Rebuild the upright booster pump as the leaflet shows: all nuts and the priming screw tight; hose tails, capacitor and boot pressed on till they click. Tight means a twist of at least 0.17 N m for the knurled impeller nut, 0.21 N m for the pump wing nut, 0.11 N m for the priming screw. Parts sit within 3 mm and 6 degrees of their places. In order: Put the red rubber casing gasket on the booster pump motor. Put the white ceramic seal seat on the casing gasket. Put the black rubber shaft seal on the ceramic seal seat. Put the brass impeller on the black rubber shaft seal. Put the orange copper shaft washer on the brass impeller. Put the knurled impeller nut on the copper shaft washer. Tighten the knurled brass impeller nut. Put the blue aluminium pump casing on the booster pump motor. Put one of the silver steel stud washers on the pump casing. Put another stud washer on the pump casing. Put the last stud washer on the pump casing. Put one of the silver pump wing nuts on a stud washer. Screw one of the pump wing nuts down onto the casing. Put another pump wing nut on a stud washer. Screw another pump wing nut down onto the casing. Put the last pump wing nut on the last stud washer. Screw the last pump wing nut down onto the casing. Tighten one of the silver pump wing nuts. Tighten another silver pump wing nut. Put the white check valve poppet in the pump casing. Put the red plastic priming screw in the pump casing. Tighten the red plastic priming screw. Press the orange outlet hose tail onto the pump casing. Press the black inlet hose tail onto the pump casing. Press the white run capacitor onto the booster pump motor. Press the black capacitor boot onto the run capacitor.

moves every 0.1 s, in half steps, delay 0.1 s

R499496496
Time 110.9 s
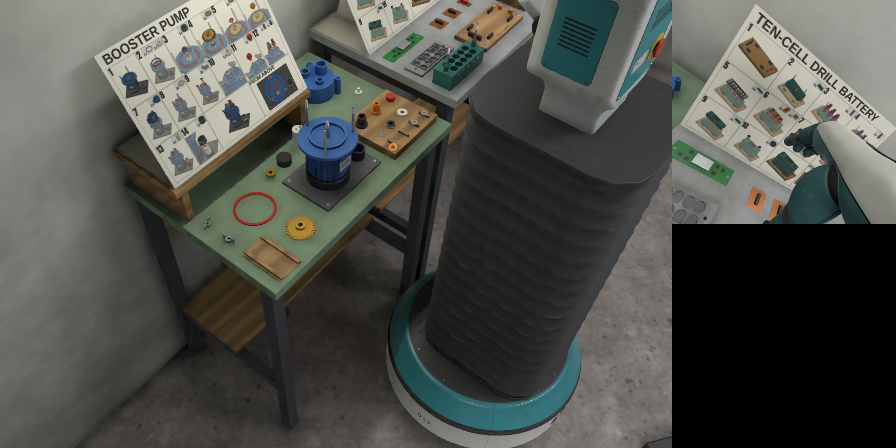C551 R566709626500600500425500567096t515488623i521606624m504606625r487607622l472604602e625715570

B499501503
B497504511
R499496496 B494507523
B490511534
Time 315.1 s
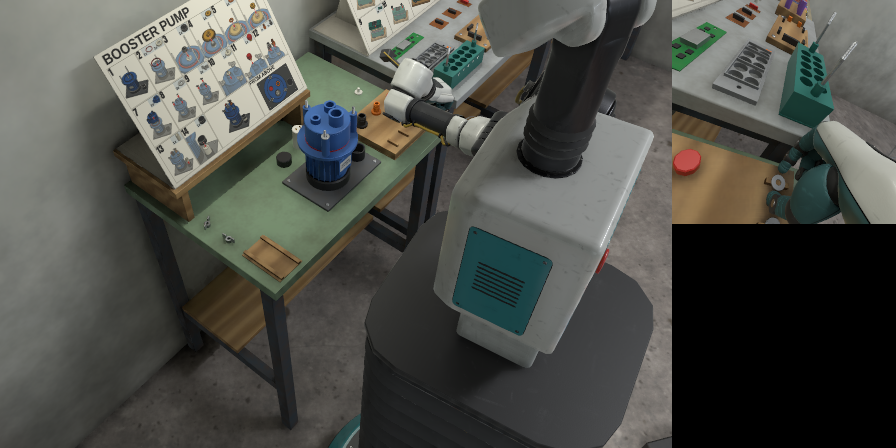C551 R554772562492598515578497563012t515527624i515566625m506543574r490540566l479539560e576710468

R501498498
hold
Rt499500500
Rt499504500i500496500
hold
Rt499505500i500496500
Rt500505500i500496500
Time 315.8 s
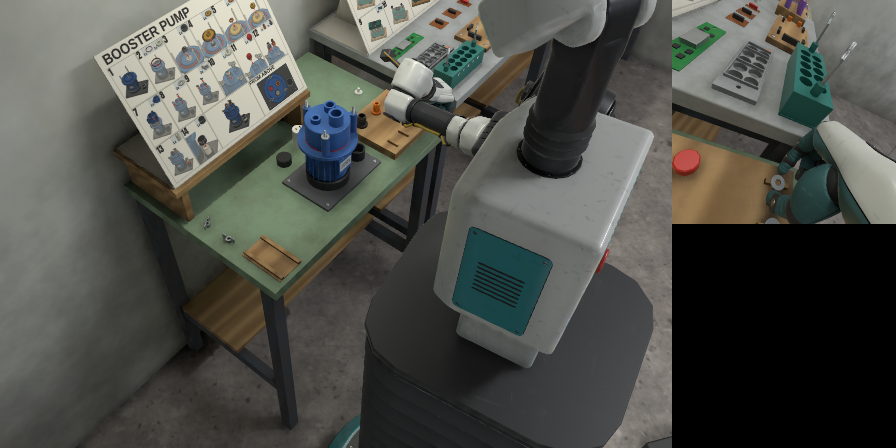C551 R554771562492598515578497563009t515529624i515563625m506543574r490540566l479539560e576710468

Rt500505500i500496500
Rt500505500i501495500
Rt500504499i500497499m500500499r500500499l500500499
Rt500505498i500497498m500500497r500500497l500500498
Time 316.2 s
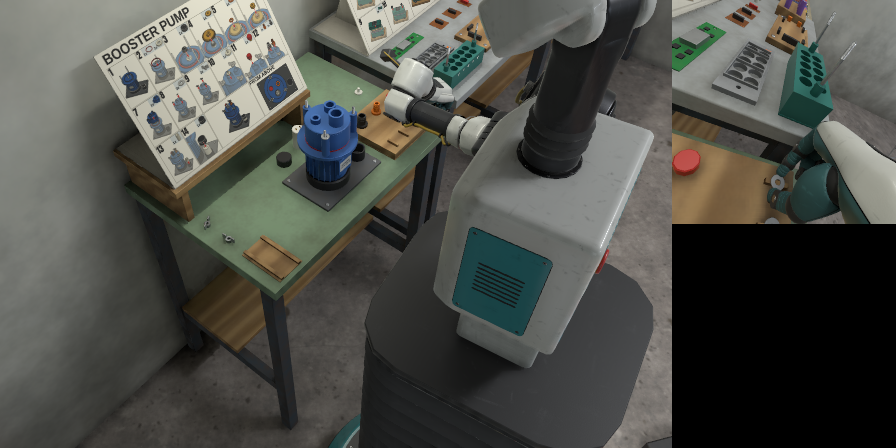C551 R554771562492598515578497563006t515531625i515560626m506543574r490540566l479539560e576710468

Rt500508498i501494498l501500497
Rm500500497r500500497
Rm500500497l500501498
R499494497
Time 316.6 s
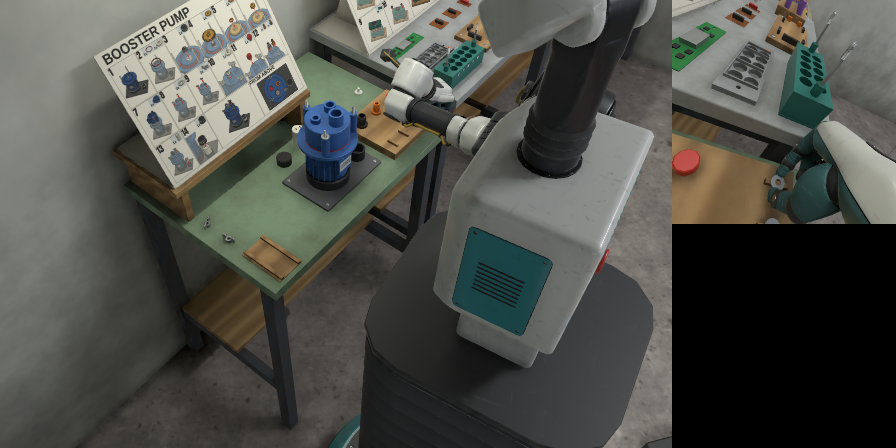C551 R554771562492598515578497563005t515532625i516559625m506543571r490540563l479539557e576710468

R499480497m500500498r500501498l500501499
R494462495504500502500
R478440485507500503500
R461428475511500505500
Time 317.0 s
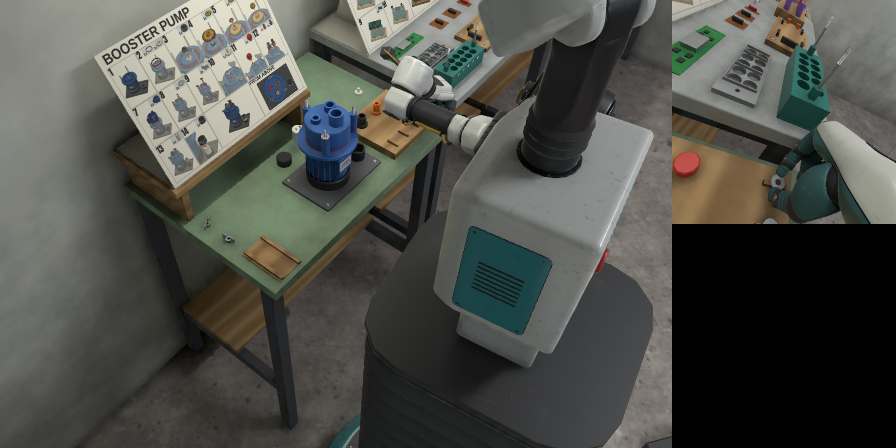C551 R554769562492598516578497563004t514532625i516560626m506544569r490541561l479540555e578710468

R446416465513498506500
R439410461515498505500
R435408460515498505500
R434408461514500507500
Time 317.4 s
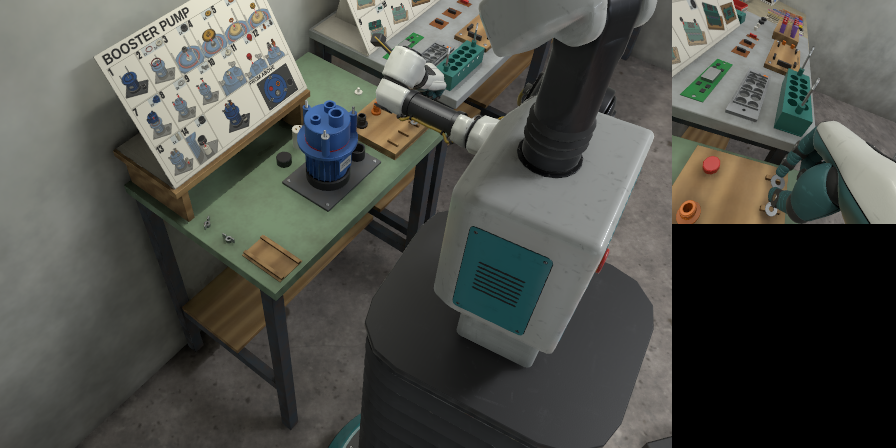C551 R545754557488596524577494563004t514532625i516560626m506544568r490541561l479541555e582711465

R432408461513498506500t502507499
R431412460509498504500
R425420457
R417428455
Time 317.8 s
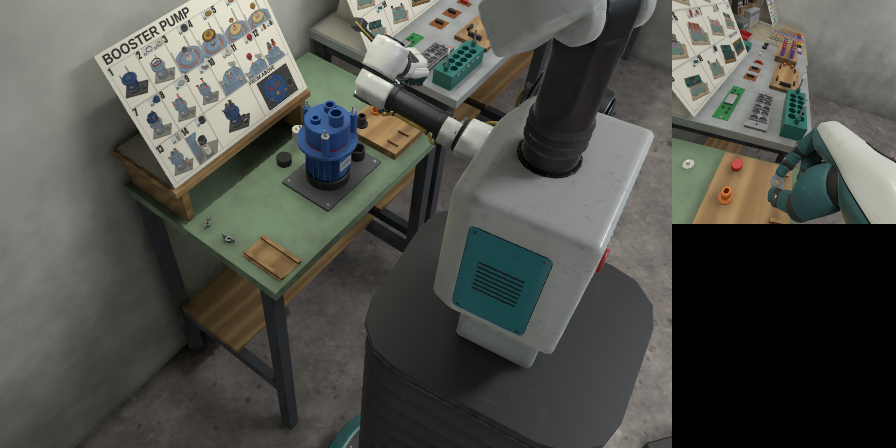C551 R532737550484593532577491563004t515532625i516560626m506544568r490541561l479541555e576714463

R408442451496498498500t499503499
R403456448493498497500t499501499i500499500
R524510510502500501500t499502501i500500502m500500506r500499505l500498504
hold
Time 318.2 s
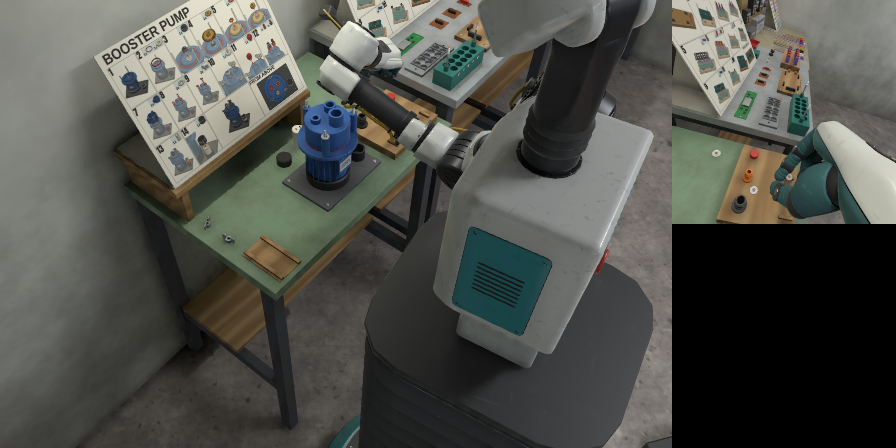C551 R515726541485594530577492564000t516539624i517554624m506544568r490541561l479541555e557714458

Rt500503501i500497501
Rt500502499i500496499
Rt500505498i501493498m500500498r500501499l501501499
Rt500506498m500500497r500500497l501501498
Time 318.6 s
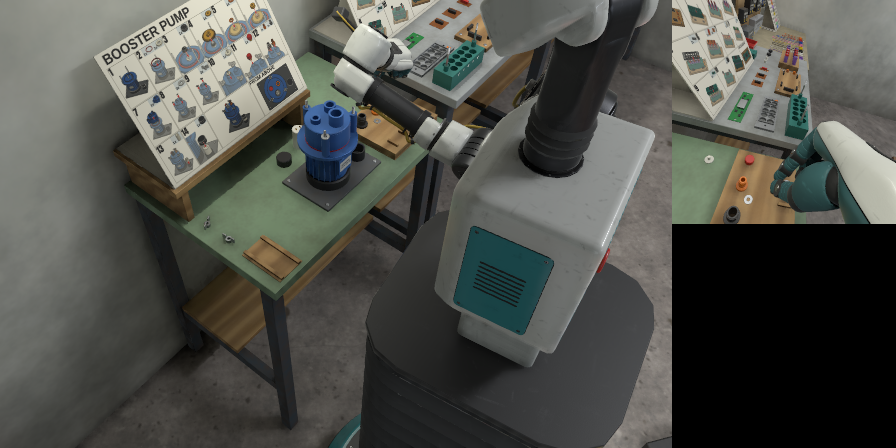C551 R524729545484593532577492563000t515541625i516553626m506544574r490540566l478539559e566714461

Rm500500497r500500497l501500497
Rm500500497r500500497l500500498
Rm500500497r500501498l500501498
hold
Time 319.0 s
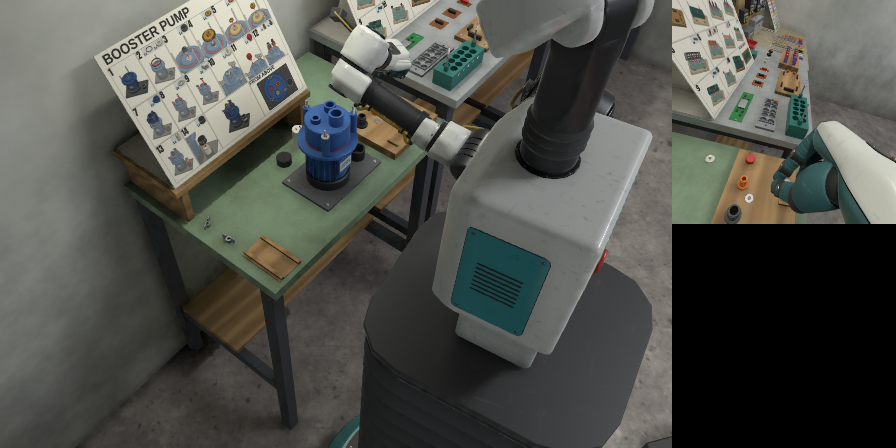C551 R523729545484593533577491563000t515541624i517552626m506544571r490540562l479539557e566714461

Rr500501499
R500498500t500504499i500496499
R499498506500494500500t500498500i499502500m500500502r500500501l500499501
R502512514497488501500t500490500i499510500m500500504r500499503l500499503
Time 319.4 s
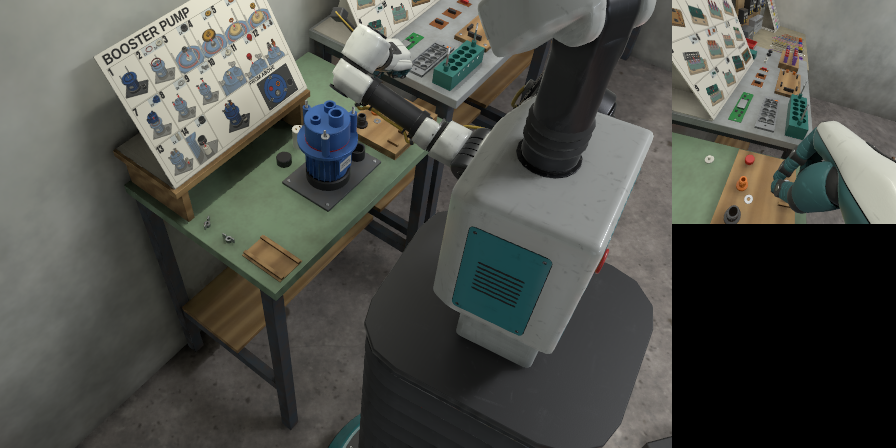C551 R523729545484593532577491563000t515541624i517553626m506544569r490541561l479540555e566714461

R504538524495476502500t500487500i498514500m500500505r500498504l500499504
R506566529494468504500i499512499m500500504
R507574532494462504500r500500502
R507576532494462504500
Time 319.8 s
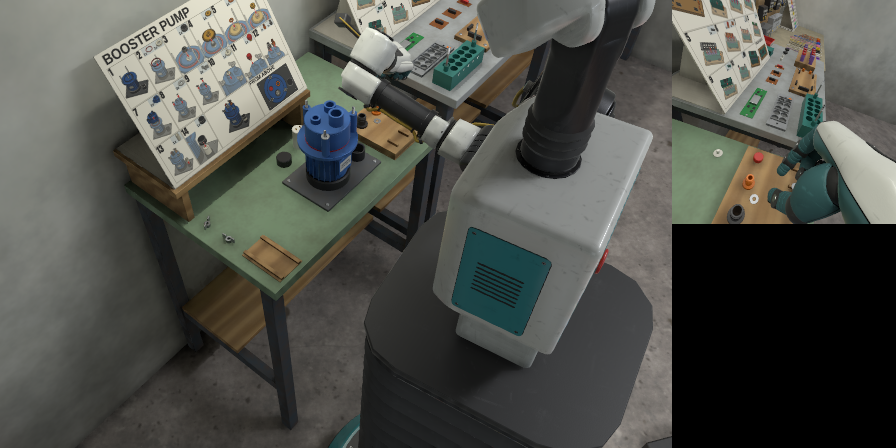C551 R523736550479594527568494573009t515530625i515564626m506544574r490539565l479539559e572714462

R504576533496462505500
R501574530496464505500
R501564521496472503500
R501544512499482502500
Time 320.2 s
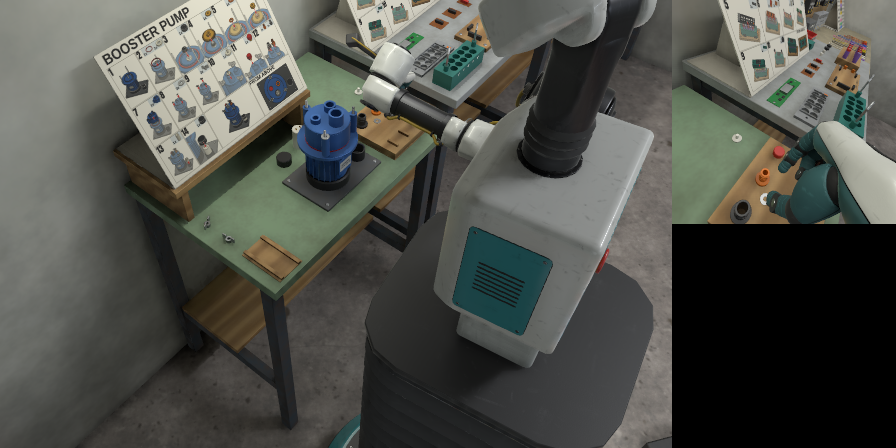C551 R524752556471594517548499588012t515528625i515566625m506544575r491540566l479539559e579713464

R501522503499490502500
R501506498
hold
hold
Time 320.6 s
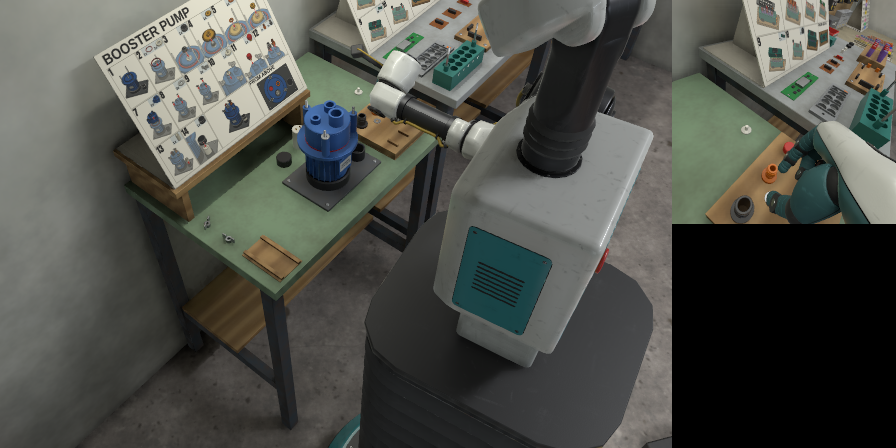C551 R524758557469594513540500592012t515528625i515566625m506544575r491540566l479539559e580713464

hold
Rt500497500i499504501
Rt500486502i499516502
Rt500473501i500528501
Rt500467498i500530498
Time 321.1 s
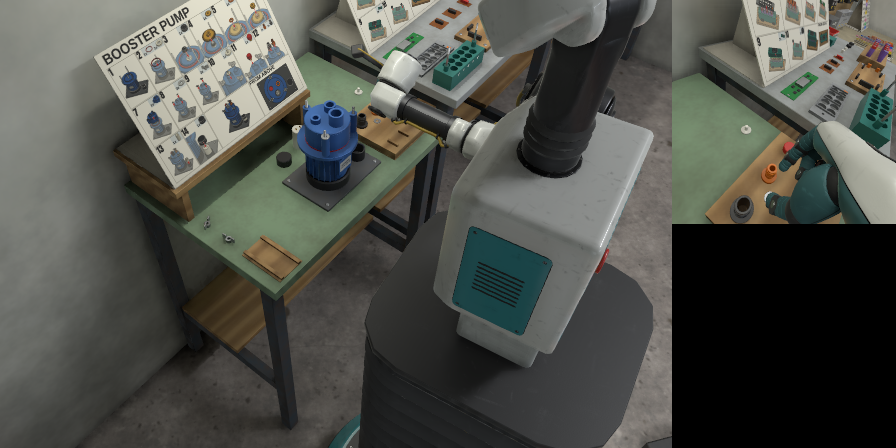C551 R524758557469594513540500592019t515523625i515572627m506544575r491540566l479539559e580713464

Rt501474496i501523496
Rt500485497
Rt500494499
hold
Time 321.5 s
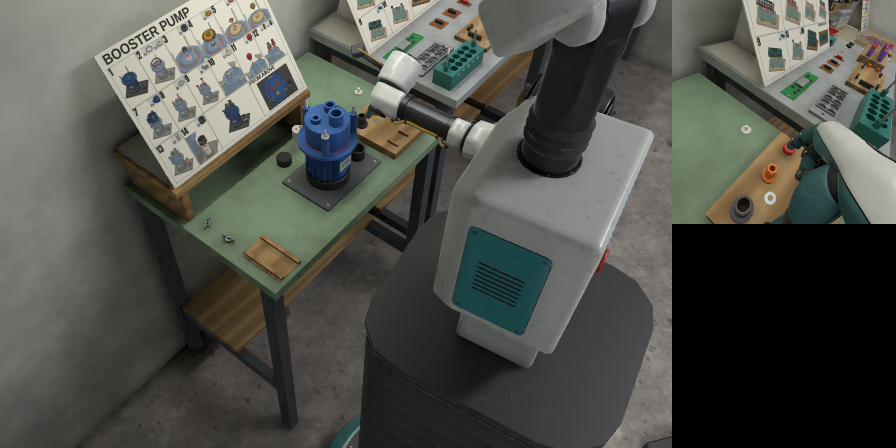C551 R524758557469594513540500592069t515490623i515604624m506544575r491540566l479539559e580713464

hold
Rt500512502i500486502
Ri500482498
Rt500513500i500485495
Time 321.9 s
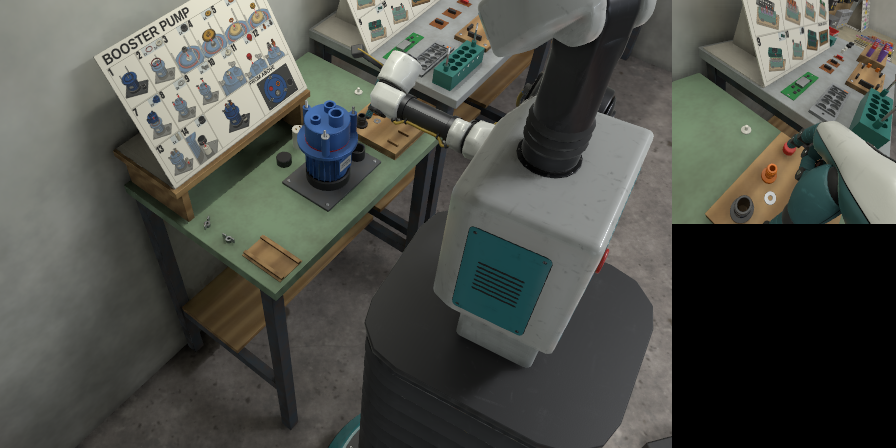C551 R524758557469594513540500592067t515491624i515602625m506544575r491540566l479539559e580713464

Rt500509496i500487484
Rt500509490i501489485
Rt501512483i501490490
Rt501510486i501490497
